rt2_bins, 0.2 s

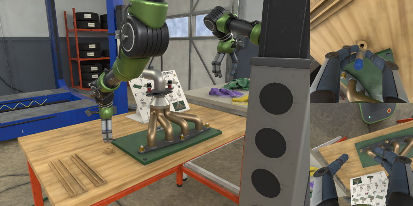R 291 -300 321, 0 0 -100, 18 98 0, 62, tips 0 -40 145, 12 39 146, -12 39 147. L 525 169 68, -8 4 -100, 86 -50 -9, 14, tips 0 16 145, 12 -14 147, -12 -16 146. Base. Camera -312 571 453, 76 -60 -25, -62 -78 -1

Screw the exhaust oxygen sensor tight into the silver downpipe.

0 129 128 128 128 128 128 129 128 128 128 128 128 128 128 128 128 129 128 127 128 128 128 255 128 128 128 128 128 128 128 128 128 111 128 128
